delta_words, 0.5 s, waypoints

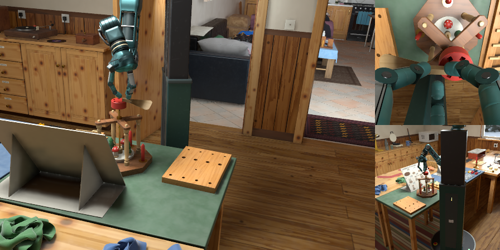R -207 431 1308, 3 100 4, -67 0 74, 23, tips 0 -19 153, 17 10 153, -17 10 152. Base. Camera 1502, 2 38 92, 100 -5 0

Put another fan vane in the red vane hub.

R left 74 down 9 near 21 tipnear 1 ccw 9 close 1i500500500m500500501 B500500500
